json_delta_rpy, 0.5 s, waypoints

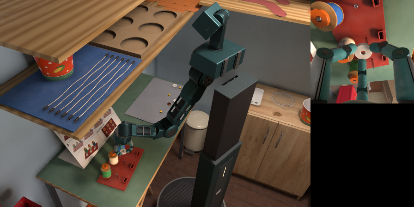R 245 398 1006, 1 0 -100, -96 28 -1, 30, tips 0 -21 153, 21 12 152, -20 12 152. Base. Camera -610 916 2223, 56 -50 -66, -66 -75 1

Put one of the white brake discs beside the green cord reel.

{"arm": {"position": {"x": -56.6, "y": 87.0, "z": -13.1}, "rotation": {"roll": -0.1, "pitch": 0.1, "yaw": 0.7}, "grip": 0.10, "thumb": {"thumb_x": 0.0, "thumb_y": 8.0, "thumb_z": -3.2}, "index": {"index_x": -9.2, "index_y": -5.5, "index_z": -3.3}, "middle": {"middle_x": 10.0, "middle_y": -5.4, "middle_z": -4.3}}}
